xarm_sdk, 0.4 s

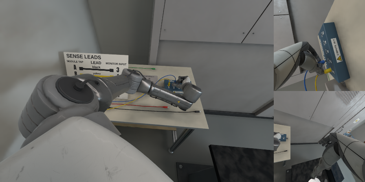R 544 -144 558, 0 0 -100, 100 0 0, 104, tips 9 -10 133, 25 112 135, 7 113 135, -11 113 131. L 712 292 81, 5 85 -52, -100 7 2, 0, tips 18 -40 122, 19 -61 123, 7 -49 67, -11 -47 60. Base. Head 46 51. Camera 110 55 706, 44 46 -77, 72 -70 0
right.set_servo_cartesian([543.9, -144.1, 557.9, -179.9, 0.1, 90.0])
right.set_gripper_position(850)
right.move_thumb(8.8, -9.9, 133.1)
right.move_index(24.9, 112.2, 134.9)
right.move_middle(6.5, 112.7, 135.3)
right.move_ring(-11.4, 113.1, 131.3)
left.set_servo_cartesian([711.6, 292.0, 81.3, 177.9, 58.4, -95.6])
left.set_gripper_position(0)
left.move_thumb(17.9, -39.8, 122.2)
left.move_index(18.9, -61.2, 123.5)
left.move_middle(7.2, -48.8, 67.4)
left.move_ring(-10.9, -46.5, 60.0)
base.move(0.0, 0.0, 0.0)
head.move(45.8, 50.6)

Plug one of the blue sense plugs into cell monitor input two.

right.set_servo_cartesian([544.0, -144.1, 557.8, -179.9, 0.1, 90.0])
left.set_servo_cartesian([711.4, 291.7, 69.0, 177.4, 59.0, -96.1])
left.set_gripper_position(5)
left.move_thumb(19.9, -53.2, 116.4)
left.move_index(21.0, -50.0, 117.6)
left.move_middle(7.1, -47.9, 67.0)
left.move_ring(-10.9, -47.2, 59.4)
